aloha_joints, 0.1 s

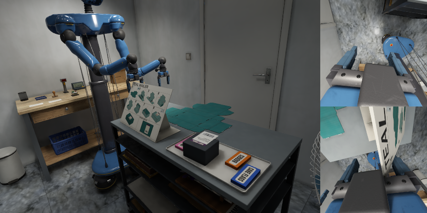R joints -30 38 71 0 -109 30, 570 66 197, 0 0 -100, 0 -100 0, 94. L joints 49 5 109 0 -114 -49, 328 498 127, 0 0 -100, 0 -100 0, 94. Torso joints 830. Base. Camera 1739 -521 500, -78 53 -33, 58 81 -9
[0.850, 0.094, 1.895, -0.001, -1.988, -0.851, 1.00, -0.522, 0.665, 1.241, -0.001, -1.905, 0.522, 1.00, 0.830, 0.000, 0.000, 0.000]

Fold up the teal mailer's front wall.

[0.849, 0.095, 1.892, -0.001, -1.987, -0.850, 1.00, -0.521, 0.667, 1.235, 0.000, -1.903, 0.521, 1.00, 0.830, 0.001, 0.004, -0.001]
